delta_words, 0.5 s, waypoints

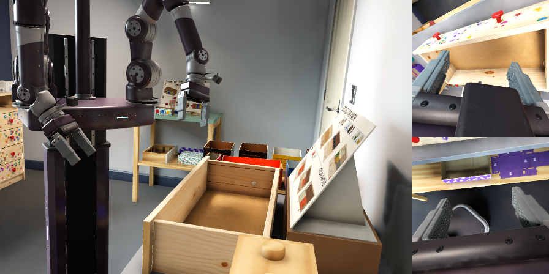R -339 299 1048, 64 76 -8, -12 0 -99, 94. L -30 212 1248, -1 91 -41, 72 29 63, 94. Base. Camera 498, 1 21 98, 100 -6 0

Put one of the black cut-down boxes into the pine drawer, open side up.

R down 8 L right 79 down 13 away 56 tipaway 1 cw 24 tipright 18 B500500500
